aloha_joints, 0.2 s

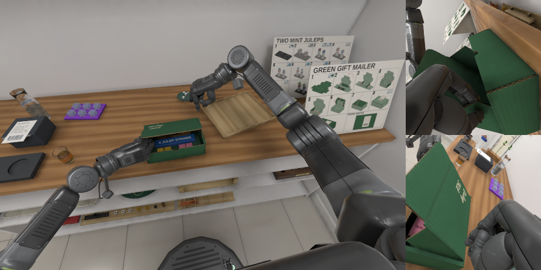R joints 64 26 -42 69 89 -81 -49, 565 -104 963, 0 16 -99, 18 97 16, 0, tips 21 44 80, 17 48 124, 6 43 75, -10 40 66, -22 39 60. L joints 15 40 -30 110 82 -26 -116, 496 107 897, 92 -26 -30, 24 97 -8, 0, tips 16 -35 122, 23 -46 124, 6 -47 122, -10 -43 56, -22 -41 51. Torso joints 298. Base. Head -12 48. Camera 86 -16 1385, 63 -14 -77, -21 -98 1
[0.266, 0.693, -0.524, 1.928, 1.427, -0.458, -2.028, 0.00, 0.016, -0.035, 0.122, 0.023, -0.046, 0.124, 0.006, -0.047, 0.122, -0.010, -0.043, 0.056, -0.022, -0.041, 0.051, 1.119, 0.448, -0.741, 1.209, 1.555, -1.412, -0.861, 0.00, 0.021, 0.044, 0.080, 0.017, 0.048, 0.124, 0.006, 0.043, 0.075, -0.010, 0.040, 0.066, -0.022, 0.039, 0.060, 0.298, 0.000, 0.000, 0.000, -0.207, 0.839]

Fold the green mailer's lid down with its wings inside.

[0.268, 0.693, -0.525, 1.921, 1.434, -0.463, -2.029, 0.00, 0.023, -0.065, 0.108, 0.018, -0.028, 0.113, 0.004, -0.034, 0.114, -0.010, -0.043, 0.056, -0.021, -0.041, 0.052, 1.150, 0.322, -0.785, 1.117, 1.506, -1.383, -0.844, 0.00, 0.021, 0.044, 0.081, 0.018, 0.049, 0.125, 0.006, 0.043, 0.075, -0.010, 0.040, 0.066, -0.022, 0.039, 0.060, 0.298, 0.000, 0.000, 0.000, -0.207, 0.839]
